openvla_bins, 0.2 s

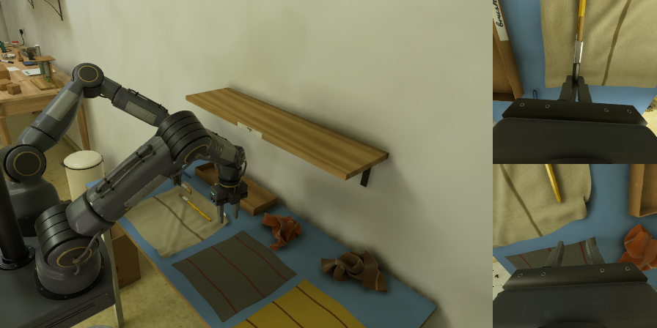R -60 171 1176, -6 88 48, 85 -21 48, 43. L -265 63 1367, -6 88 47, -75 28 -60, 11. Base. Camera 784, 6 -88 -48

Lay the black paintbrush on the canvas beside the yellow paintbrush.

128 128 128 128 128 128 100 146 147 101 128 128 128 1 128 128 128
